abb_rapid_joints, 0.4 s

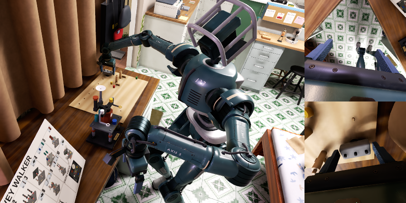R joints 84 77 -119 52 100 -64 -79, 338 -708 43, -10 -15 -98, 82 -57 0, 84. L joints 106 53 -94 89 99 -99 36, 496 310 292, 0 0 -100, 0 -100 0, 110. Torso joints 374. Base. Camera 672 685 930, -37 -69 -62, -92 37 15
T_ROB_R: MoveAbsJ [84.1,77.0,-119.0,52.3,100.4,-63.5,-79.5], vmax, fine, tool0;
T_ROB_R: g_MoveTo 84.4;
T_ROB_L: MoveAbsJ [105.6,53.5,-94.2,88.8,99.2,-98.5,35.7], vmax, fine, tool0;
T_ROB_L: g_MoveTo 110.0;
Set_torso [374.4];
Set_base [0.0,0.0,0.0];

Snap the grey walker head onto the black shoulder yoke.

T_ROB_R: g_MoveTo 44.4;
Set_base [0.0,0.1,0.0];
